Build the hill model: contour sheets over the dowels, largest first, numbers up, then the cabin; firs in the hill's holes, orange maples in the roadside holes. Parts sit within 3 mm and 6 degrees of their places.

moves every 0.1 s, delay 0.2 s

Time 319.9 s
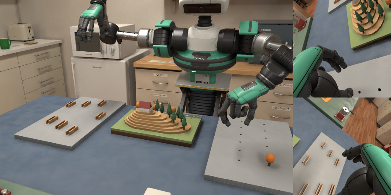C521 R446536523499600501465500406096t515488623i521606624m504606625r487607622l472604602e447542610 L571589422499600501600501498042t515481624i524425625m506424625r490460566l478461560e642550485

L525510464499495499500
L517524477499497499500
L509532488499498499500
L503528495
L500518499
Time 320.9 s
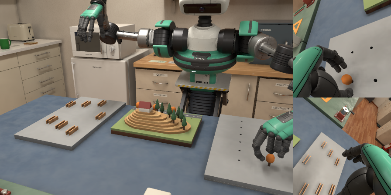C521 R446536523499600501465500406096t515488623i521606624m504606625r487607622l472604602e447542610 L584603403499600500600501508042t515481624i524425625m506424625r490460566l478461560e627553482

L501504501t500490500i500510500m500511500
L501504500t500489500i500512500m500512500
L500504500t500490500i500511500m500511500
Lt500498500i500505500m500506500
Lt500498500i500503500
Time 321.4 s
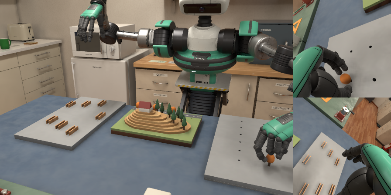C521 R446536523499600501465500406096t515488623i521606624m504606625r487607622l472604602e447542610 L584604403499600500600501508022t515472624i524435625m506435626r490460566l478461560e627554482

Lm500501499
L501498500t501493498i499504499m500503498r500500498l500500498
L501491500t501491497m500504498r500500497l501500497
L499483502i499504498e507490499
L495478509500501499500t501491498i499506499m500505499r500500497l501499497
